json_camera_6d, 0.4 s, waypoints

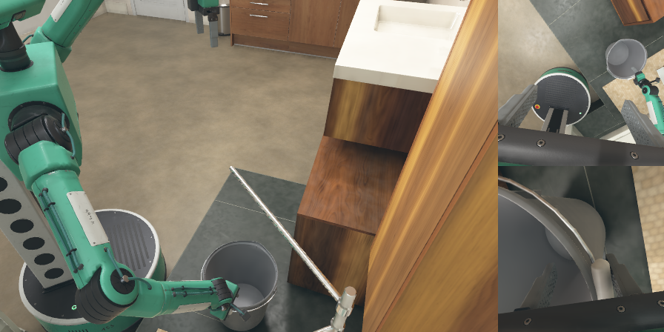R -64 484 1176, 14 51 85, -43 80 -41, 63. L -125 -386 999, -1 76 66, 43 59 -68, 110. Camera 1374, 1 -76 -65
{"right": {"position": [-0.064, 0.484, 1.176], "rotation": [0.892, 0.306, -0.332, -0.429, 0.804, -0.412], "gripper": 0.063}, "left": {"position": [-0.125, -0.386, 0.999], "rotation": [0.904, -0.274, 0.327, 0.427, 0.595, -0.681], "gripper": 0.110}}

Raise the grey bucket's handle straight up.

{"right": {"position": [-0.032, 0.347, 1.142], "rotation": [0.895, 0.302, -0.327, -0.435, 0.747, -0.503], "gripper": 0.063}, "left": {"position": [-0.125, -0.386, 0.999], "rotation": [0.904, -0.275, 0.326, 0.427, 0.594, -0.682], "gripper": 0.110}}
